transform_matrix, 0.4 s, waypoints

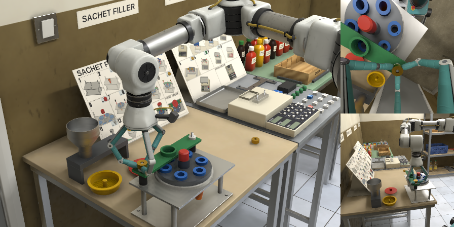R 502 -200 134, 0 0 -100, 45 89 0, 21, tips 0 -17 167, 14 11 168, -14 9 167. Base. Camera 262 724 776, 16 -88 -44, -98 -17 -1
matrix: -0.891 0.454 0.003 0.502 0.454 0.891 0.000 -0.200 -0.002 0.001 -1.000 0.134; gripper: 0.021; thumb: 0.000 -0.017 0.167; index: 0.014 0.011 0.168; middle: -0.014 0.009 0.167
base: 0.000 0.000 0.000

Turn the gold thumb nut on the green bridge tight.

matrix: -0.971 0.239 0.001 0.502 0.239 0.971 0.001 -0.200 -0.001 0.001 -1.000 0.135; gripper: 0.023; thumb: 0.000 -0.018 0.167; index: 0.015 0.011 0.168; middle: -0.015 0.010 0.167
